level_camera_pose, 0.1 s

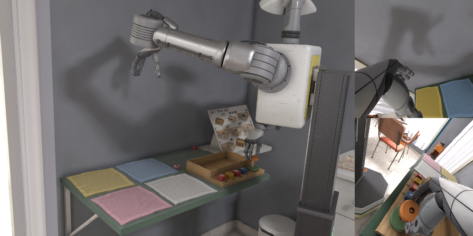R 432 574 1700, 1 100 0, -76 0 -65, 49, tips 13 16 134, 26 82 136, 7 81 135, -11 47 60. L -129 141 1545, 0 100 0, 87 0 -49, 104, tips 9 10 133, 25 -112 135, 6 -113 135, -11 -113 131. Base. Camera 669, 1 22 98, 100 -4 0
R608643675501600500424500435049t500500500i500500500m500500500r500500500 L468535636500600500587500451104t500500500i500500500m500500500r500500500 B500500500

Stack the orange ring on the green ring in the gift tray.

R608644675501600500424500435035t500522496i499489498m500490497r500499500
